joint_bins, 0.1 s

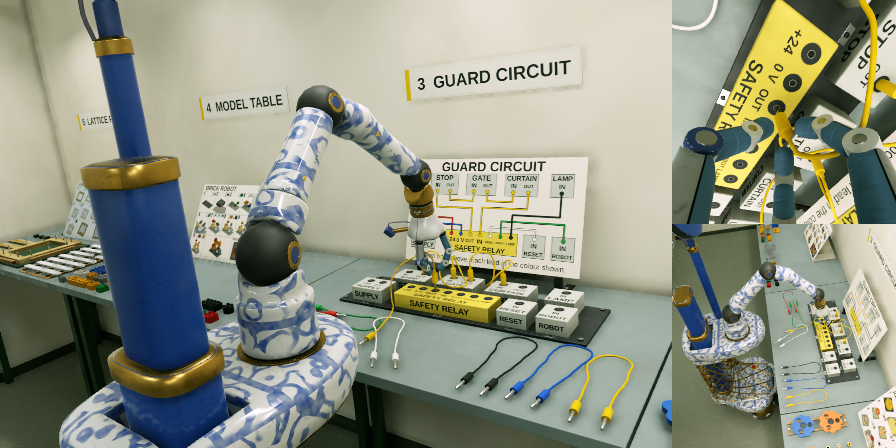R joints -16 43 -21 91 22 40 -17, 614 15 853, 17 1 -99, 99 3 17, 22, tips 0 -19 147, 17 9 147, -17 10 147. Torso joints 500. Base. Camera -553 -697 1322, 73 64 -24, 63 -77 -12

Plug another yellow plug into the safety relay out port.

127 128 127 127 127 129 129 28 128 130 128 126 127 128 130 127 128 128 128 128 128
